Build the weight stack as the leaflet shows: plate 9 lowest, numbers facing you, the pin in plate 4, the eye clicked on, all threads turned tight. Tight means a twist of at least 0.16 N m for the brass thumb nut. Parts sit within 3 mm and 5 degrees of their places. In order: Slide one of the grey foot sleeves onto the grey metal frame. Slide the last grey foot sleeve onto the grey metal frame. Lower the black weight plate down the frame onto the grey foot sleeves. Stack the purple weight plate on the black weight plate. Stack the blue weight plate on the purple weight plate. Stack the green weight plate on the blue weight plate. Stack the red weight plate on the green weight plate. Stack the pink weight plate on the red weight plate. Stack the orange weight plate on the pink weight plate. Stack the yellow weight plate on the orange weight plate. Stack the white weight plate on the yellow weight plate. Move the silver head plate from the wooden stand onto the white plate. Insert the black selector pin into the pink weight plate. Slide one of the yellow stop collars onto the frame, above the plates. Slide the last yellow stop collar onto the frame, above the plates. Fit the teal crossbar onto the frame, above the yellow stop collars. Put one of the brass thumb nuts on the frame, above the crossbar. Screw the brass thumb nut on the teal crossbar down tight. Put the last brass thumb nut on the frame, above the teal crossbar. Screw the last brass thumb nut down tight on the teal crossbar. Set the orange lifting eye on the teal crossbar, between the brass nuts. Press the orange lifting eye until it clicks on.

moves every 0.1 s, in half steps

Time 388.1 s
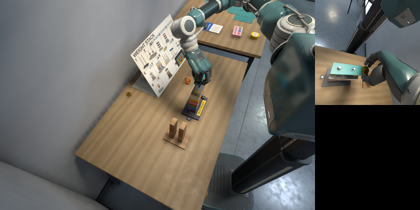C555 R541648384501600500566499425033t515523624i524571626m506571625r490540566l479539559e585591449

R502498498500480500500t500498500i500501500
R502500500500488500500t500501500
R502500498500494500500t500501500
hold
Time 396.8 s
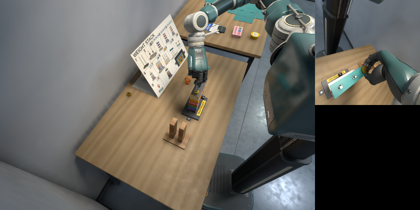C555 R541649384502600500510499401013t509533622i526562625m507559624r490543556l478542551e602589450

Rt505488501i500510499m497511498
Rt503481500i500510498m495511498
Ri500510498m494510497
Rt500488500i500507500m498510500r500501500
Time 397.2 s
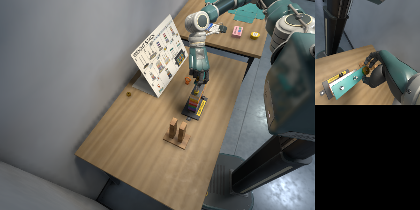C555 R542649384502600500510499401039t512518623i526573623m502570621r490543556l478542551e603589450

Rt502498501i498502502m502504503
Rt503505502i497498503m503500504
Rt503507502i496497502
Rt502505501
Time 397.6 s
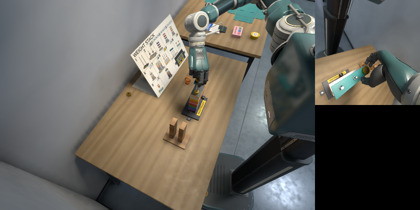C555 R542649384502600500510499401041t515518624i523574625m504574624r490543556l478542551e603589450

Rm500499501
hold
hold
hold
R500500498500490500500
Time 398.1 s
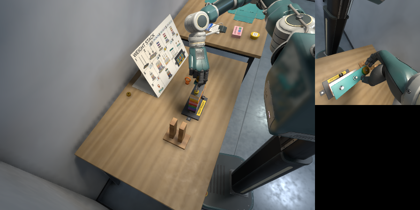C555 R542649384502600500511499401038t515521625i521573625m504573625r490543556l478542551e603589450

R500500498500478500500
R500500498502460502500
R501498496502444502500e447504500
R501498496500436500500
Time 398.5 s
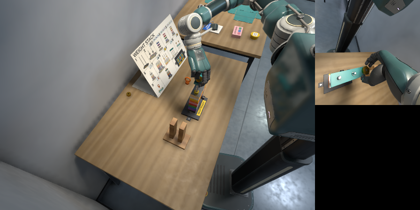C555 R542649384501600500544500410038t515521625i521573625m504573625r490543556l478542551e594590450

R500498498500436500500
R502500498500446500500
R503500497502458500500
R502500498502470500500
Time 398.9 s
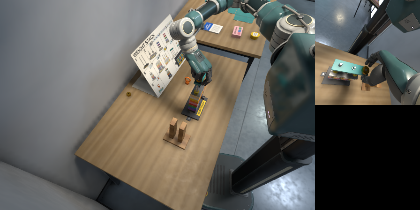C555 R542649384501600500574500433038t515521625i521573625m504573625r490543556l478542551e582592449

R502498498500480500500
hold
R501500496
hold
hold
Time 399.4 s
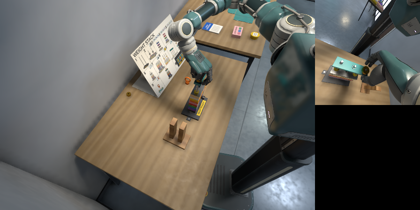C555 R542649384501600500578499437038t515521625i521573625m504573625r490543556l478542551e580592448

Rt500503500i502497500m502497500r500497510l501497509
Rt500505500i502495500m502495500
Rt499506500i502495500m502495500
Rt499506500i501495500m501495500
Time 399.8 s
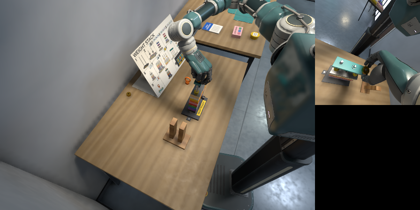C555 R542649384501600500578499437029t515525625i524569626m506568625r490540565l479539559e580592448

Rt500506500i500495500m500495500
Rt500503500i500494500m500495500
Rt500500499i500494500m500495500
Rt501510497i499496498m500496498
